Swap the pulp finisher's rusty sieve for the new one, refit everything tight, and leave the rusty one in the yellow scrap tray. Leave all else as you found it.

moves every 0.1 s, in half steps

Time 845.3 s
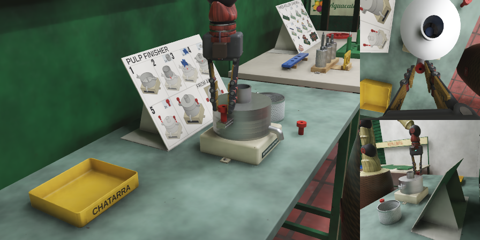C521 R525584488500600500598500481027e591443449

R503498497499382498500
R504498499499384498500
R504498499499388498500
R504498499499398498512
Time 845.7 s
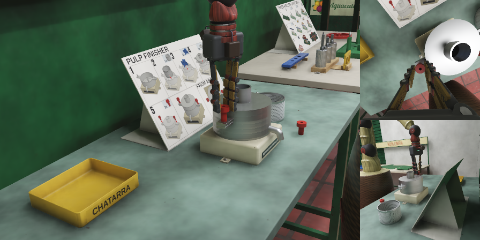C521 R525583488500600500587500550027e592443449

R504498499499434498500
hold
R504498499502496499500
hold
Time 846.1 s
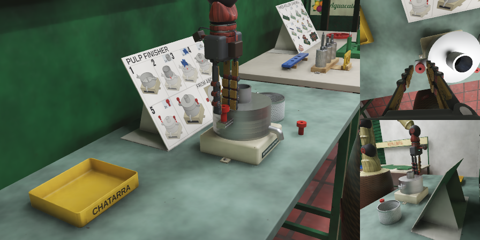C521 R525584488500600501568500573039e592443449

R502498499500500500500
R503498501500506500500
R503498501500538500500
R502496499500576500500
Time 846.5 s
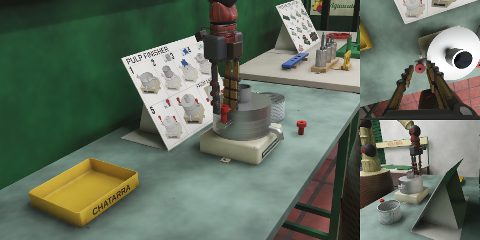C521 R525584488500600500575499566039e591443449

R502496499500602500500
R502496499501612502500
R502498499501616502500
R502498499500618500500
